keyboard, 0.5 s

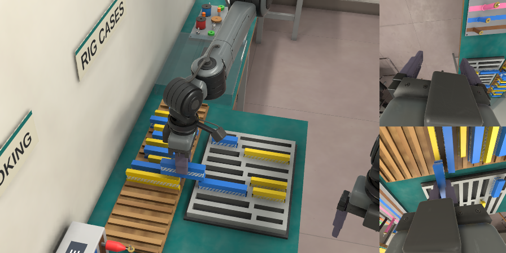R -8 859 863, 0 100 0, 22 0 97, 17. L 320 725 546, 0 100 0, -88 0 48, 94. Base. Camera 953, 1 65 76, 100 -1 0

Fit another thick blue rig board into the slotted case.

R> d86 f8 w15 x17
